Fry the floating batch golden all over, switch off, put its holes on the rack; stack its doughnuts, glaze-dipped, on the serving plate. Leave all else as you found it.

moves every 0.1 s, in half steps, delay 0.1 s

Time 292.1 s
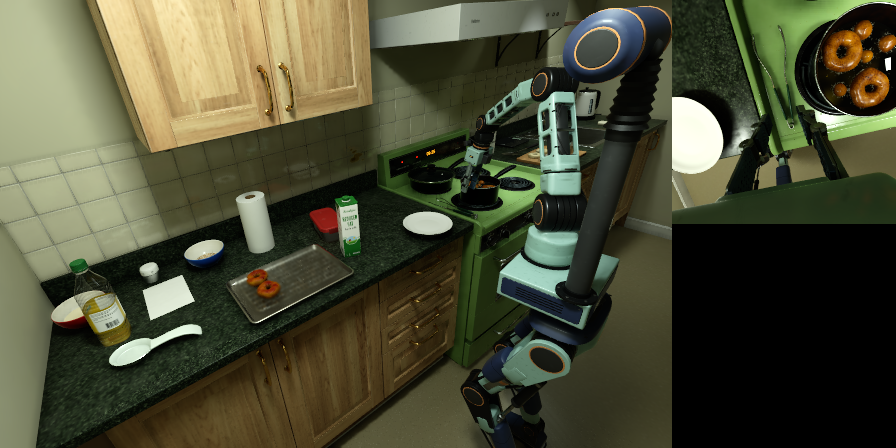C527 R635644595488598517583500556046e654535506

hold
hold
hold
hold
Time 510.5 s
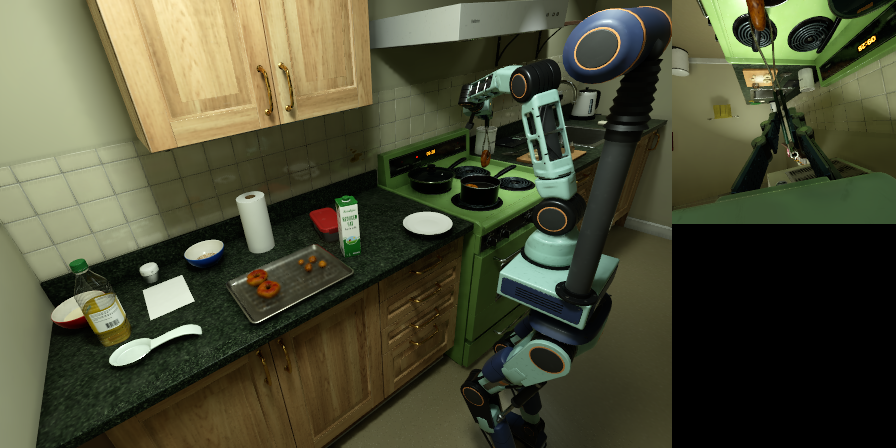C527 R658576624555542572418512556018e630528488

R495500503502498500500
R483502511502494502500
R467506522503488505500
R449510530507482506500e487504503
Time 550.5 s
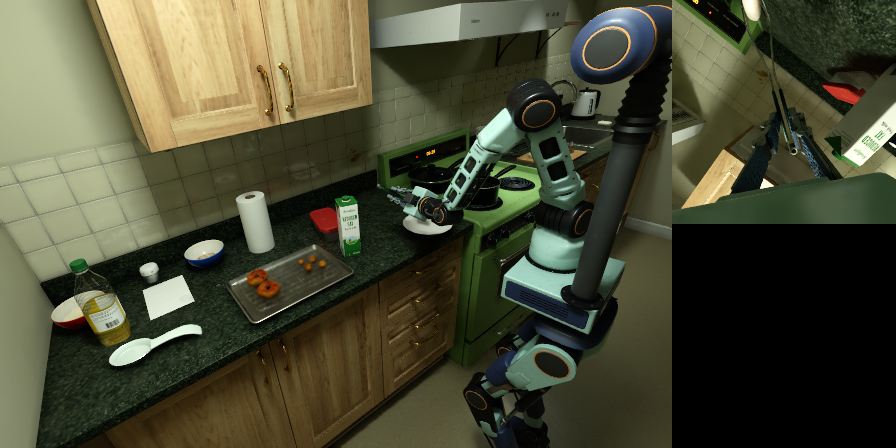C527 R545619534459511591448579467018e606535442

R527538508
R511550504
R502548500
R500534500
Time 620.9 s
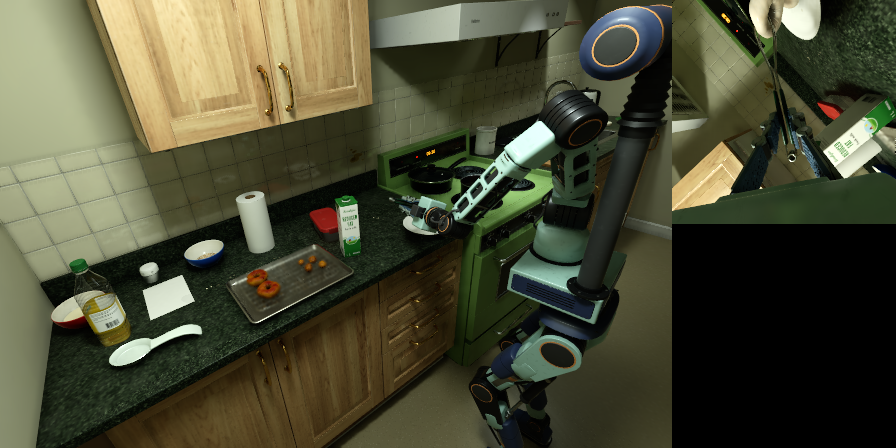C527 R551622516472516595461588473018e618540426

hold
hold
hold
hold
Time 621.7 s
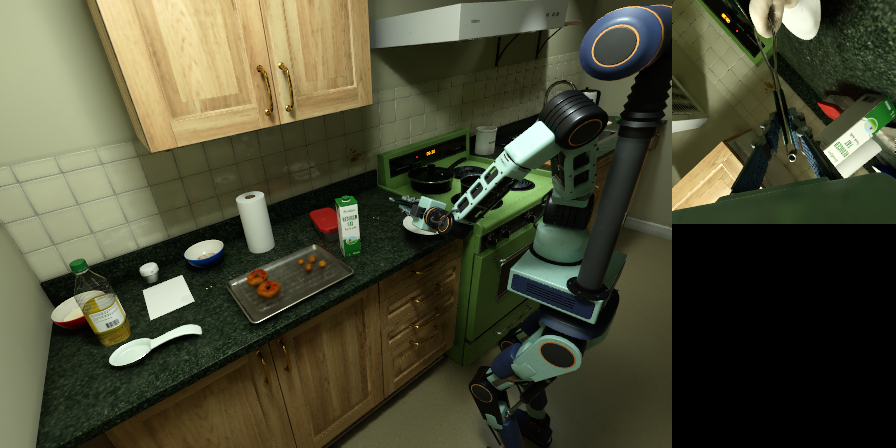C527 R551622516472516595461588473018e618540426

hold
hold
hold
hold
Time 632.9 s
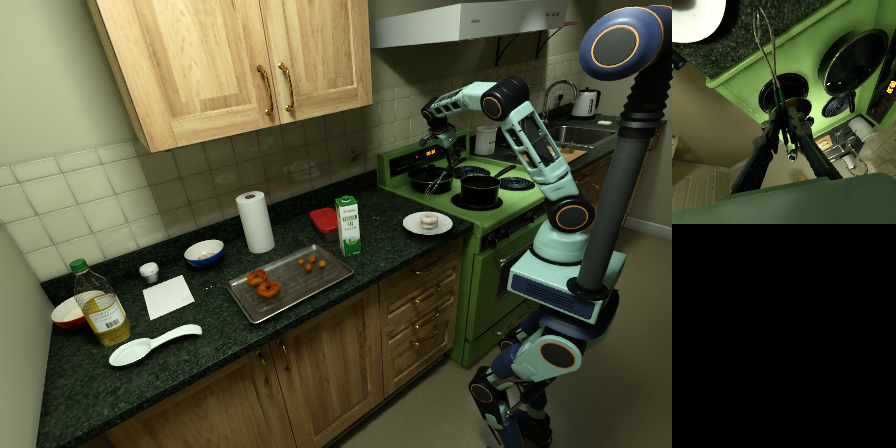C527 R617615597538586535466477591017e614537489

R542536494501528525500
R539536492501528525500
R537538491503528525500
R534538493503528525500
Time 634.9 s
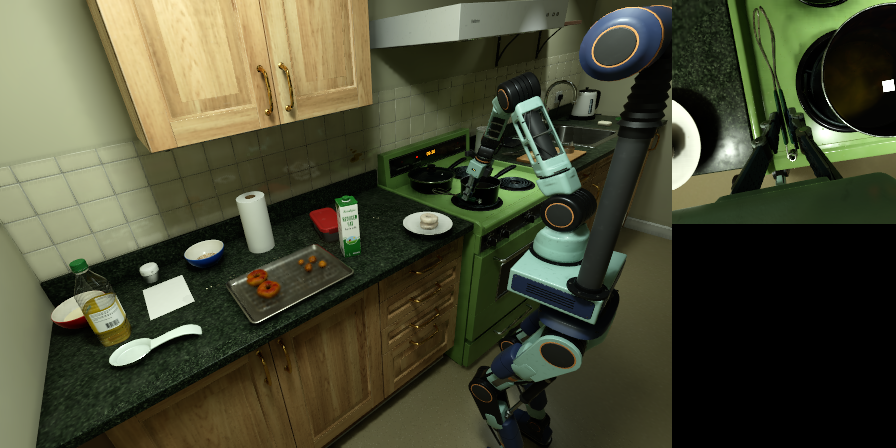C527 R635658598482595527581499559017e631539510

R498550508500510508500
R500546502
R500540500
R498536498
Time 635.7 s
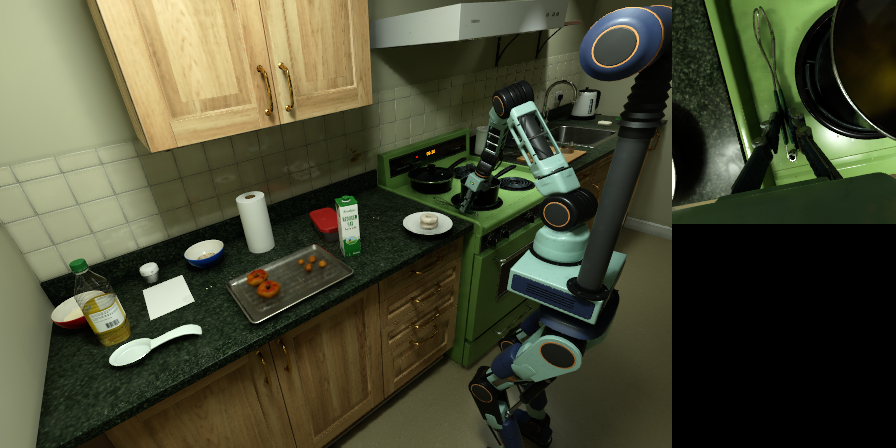C527 R635671598479594528583502555017e632544518

R500500502500500500529
hold
hold
hold
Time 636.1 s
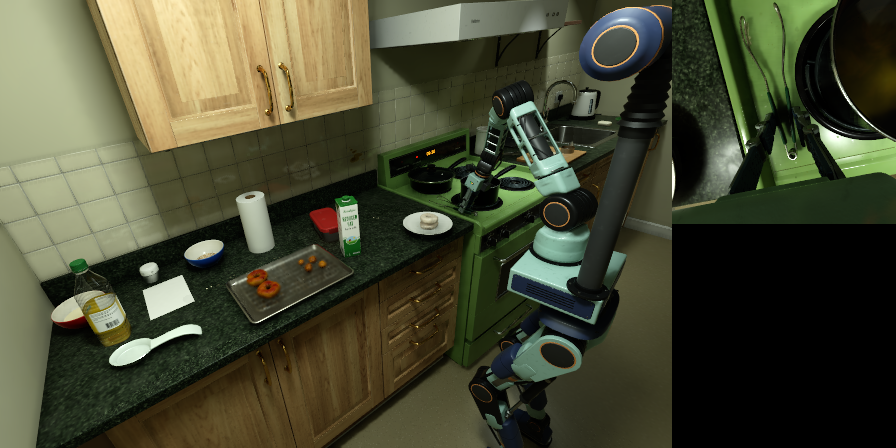C527 R634671599479594528583502555042e632544518

hold
hold
R500496500
R500478500
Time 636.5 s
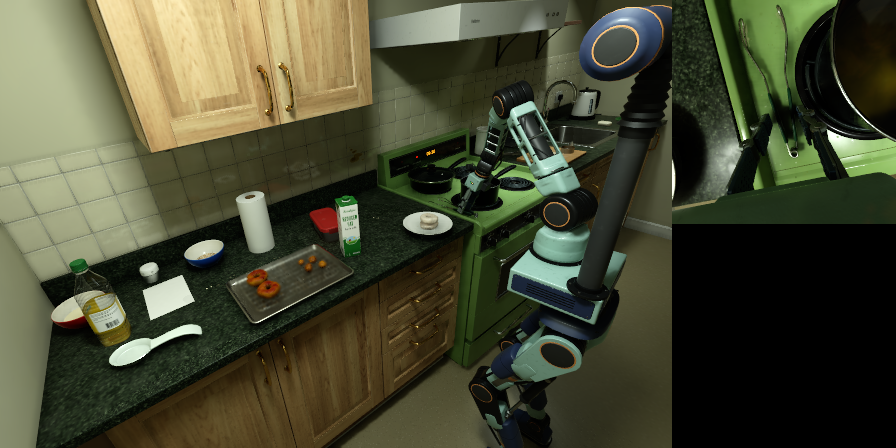C527 R635671599479594528583502555046e632544518

R500458498e493484476
R504442493
R507432487
R516422473
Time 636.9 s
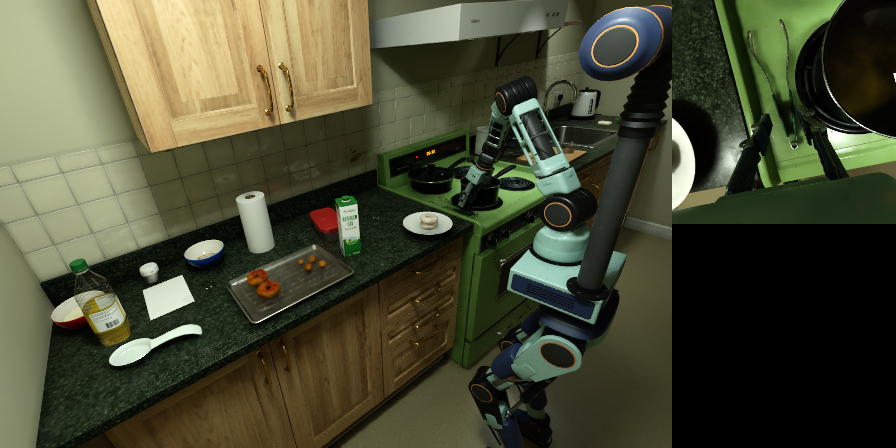C527 R635659597480594528583502555046e632539511

R521418457
R524420452
R524424454
R520438461
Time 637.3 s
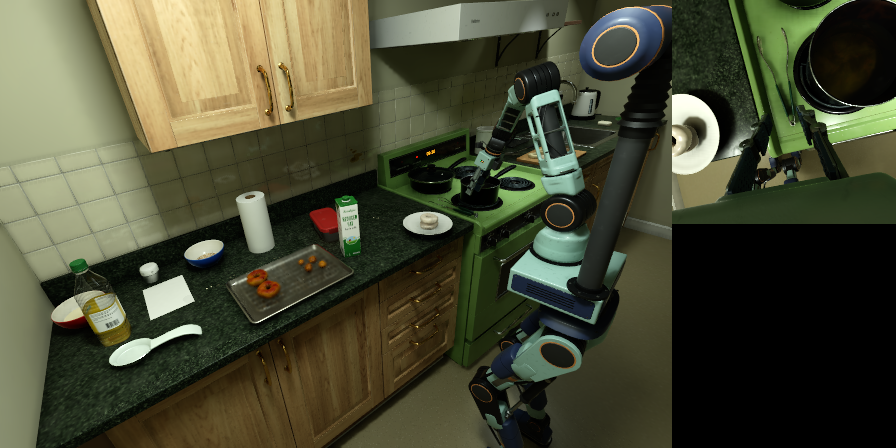C527 R640641588479594528583502555046e639529495

R514456472
R507480487
hold
R500500502
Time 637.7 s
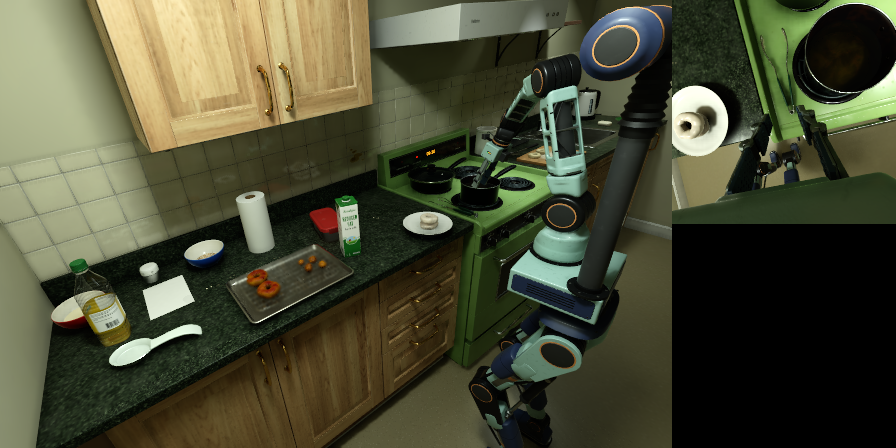C527 R642635584479594528583502555046e643527489

hold
hold
hold
hold
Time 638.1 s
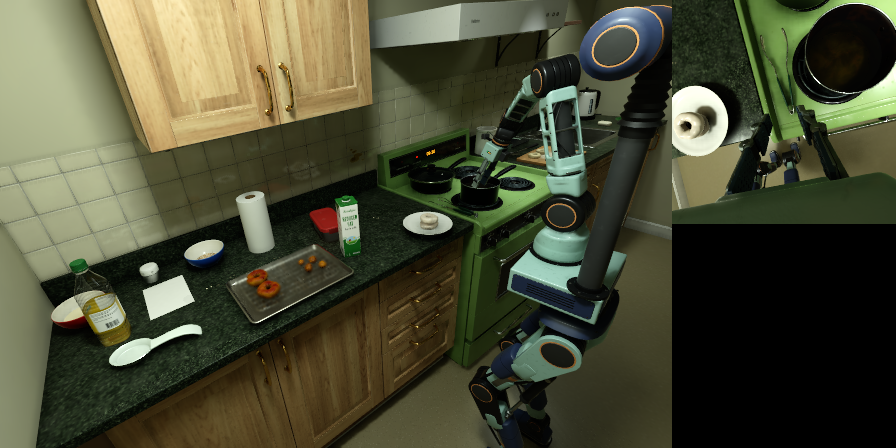C527 R642635584480594528583502555046e643527489

hold
hold
hold
hold
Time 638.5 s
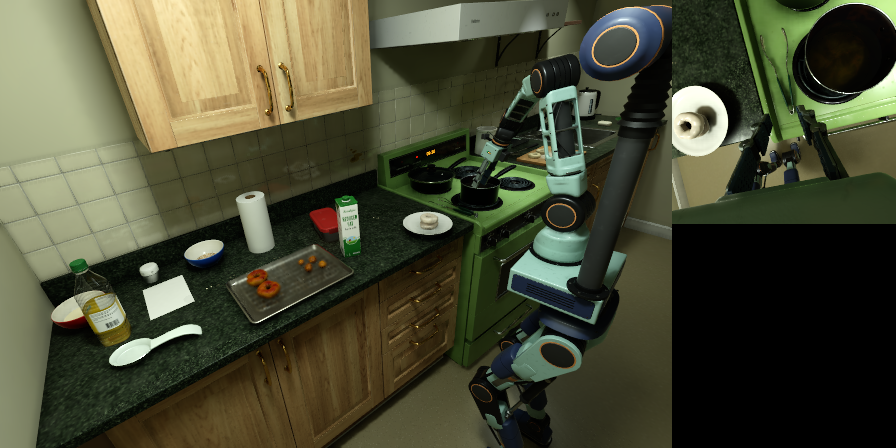C527 R642635584480594528583502555046e643527489

hold
hold
hold
hold
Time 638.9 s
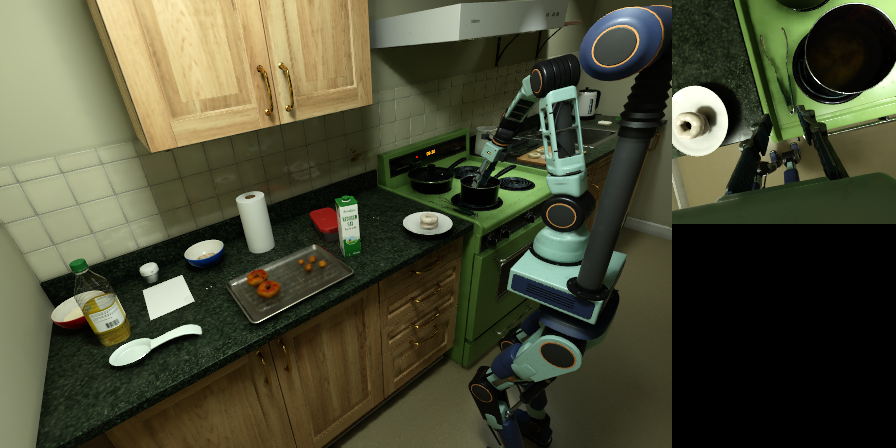C527 R642635584480594528583502555046e643527489

hold
hold
hold
hold
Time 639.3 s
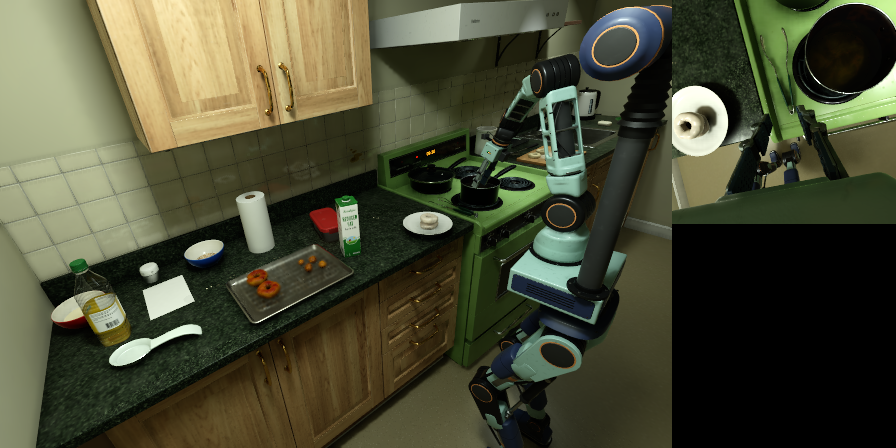C527 R642635584480594528583502555046e643527489

done
